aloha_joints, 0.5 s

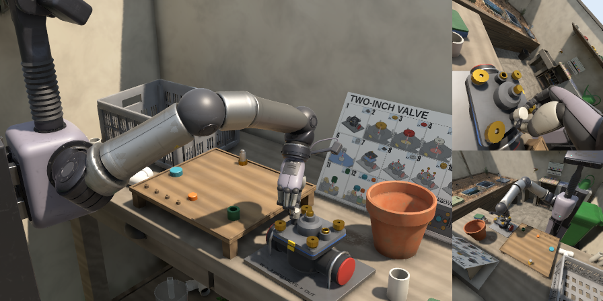R joints 132 32 22 76 125 100 -23, 472 -328 136, 0 1 -100, -81 -58 -1, 10, tips 13 24 105, 13 56 106, 5 37 62, -9 34 56. Torso joints 773. Base. Camera -179 -1133 768, 47 78 -42, 85 -53 -4
[2.311, 0.551, 0.376, 1.328, 2.175, 1.748, -0.397, 0.12, 0.013, 0.024, 0.105, 0.013, 0.056, 0.106, 0.005, 0.037, 0.062, -0.009, 0.034, 0.056, 0.773, 0.000, 0.000, 0.000]

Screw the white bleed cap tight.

[2.158, 0.592, 0.340, 0.953, 2.687, 1.897, 0.282, 0.00, 0.013, 0.032, 0.102, 0.014, 0.048, 0.103, 0.005, 0.037, 0.058, -0.009, 0.034, 0.052, 0.773, 0.000, 0.000, 0.000]
